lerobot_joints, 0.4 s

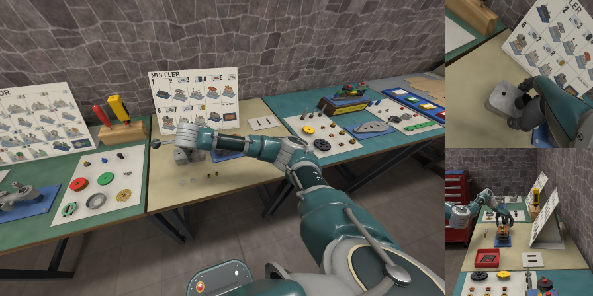R joints 63 28 -73 105 32 -88 72, 567 0 45, 0 1 -100, 100 -4 0, 60, tips 15 10 125, 24 85 126, 7 85 125, -10 40 61, -21 40 55. Torso joints 689. Base. Head -16 49. Camera 130 -24 548, 63 -18 -75, -28 -96 0
{"j1.pos": 63.2, "j2.pos": 27.5, "j3.pos": -72.6, "j4.pos": 104.5, "j5.pos": 32.4, "j6.pos": -87.6, "j7.pos": 71.5, "grip.pos": 63, "thumb_x.pos": 15.3, "thumb_y.pos": 10.0, "thumb_z.pos": 124.6, "index_x.pos": 24.2, "index_y.pos": 84.7, "index_z.pos": 125.7, "middle_x.pos": 6.6, "middle_y.pos": 85.2, "middle_z.pos": 125.3, "ring_x.pos": -9.6, "ring_y.pos": 40.2, "ring_z.pos": 61.2, "little_x.pos": -20.8, "little_y.pos": 39.8, "little_z.pos": 55.2, "t1.pos": 689.2, "forward.pos": 0.0, "left.pos": 0.0, "turn_left.pos": 0.0, "pan.pos": -16.1, "tilt.pos": 48.6}

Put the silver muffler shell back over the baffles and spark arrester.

{"j1.pos": 70.1, "j2.pos": 30.1, "j3.pos": -68.6, "j4.pos": 108.2, "j5.pos": 40.8, "j6.pos": -93.3, "j7.pos": 69.3, "grip.pos": 47, "thumb_x.pos": 17.3, "thumb_y.pos": 39.7, "thumb_z.pos": 119.3, "index_x.pos": 22.8, "index_y.pos": 68.4, "index_z.pos": 124.4, "middle_x.pos": 6.3, "middle_y.pos": 70.6, "middle_z.pos": 122.2, "ring_x.pos": -9.5, "ring_y.pos": 41.1, "ring_z.pos": 57.4, "little_x.pos": -21.0, "little_y.pos": 40.5, "little_z.pos": 52.6, "t1.pos": 687.3, "forward.pos": 0.0, "left.pos": 0.0, "turn_left.pos": 0.0, "pan.pos": -16.0, "tilt.pos": 48.6}
